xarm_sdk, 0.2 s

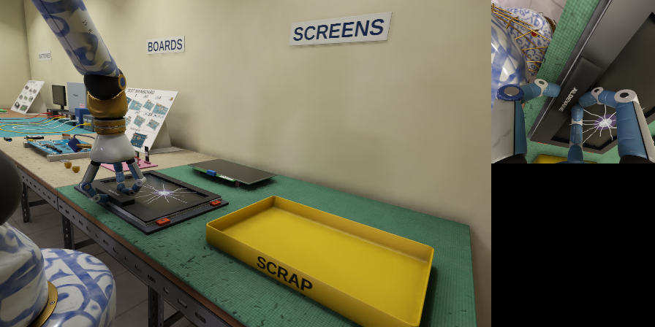R 316 155 8, 7 0 -100, 100 -1 7, 24, tips 0 -28 133, 9 13 128, -9 13 128. Base. Camera 30 -413 247, 78 59 -23, 62 -78 8
arm.set_servo_cartesian([315.6, 154.8, 8.2, 175.8, -0.2, 89.6])
arm.set_gripper_position(141)
arm.move_thumb(0.0, -28.1, 133.4)
arm.move_index(9.0, 12.7, 128.2)
arm.move_middle(-9.2, 12.7, 128.3)
base.move(0.0, 0.0, 0.0)

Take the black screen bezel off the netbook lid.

arm.set_servo_cartesian([315.7, 154.8, 13.9, 175.4, -0.2, 89.6])
arm.set_gripper_position(50)
arm.move_thumb(0.0, -3.1, 115.4)
arm.move_index(1.0, -6.1, 116.9)
arm.move_middle(-0.2, -6.1, 115.9)
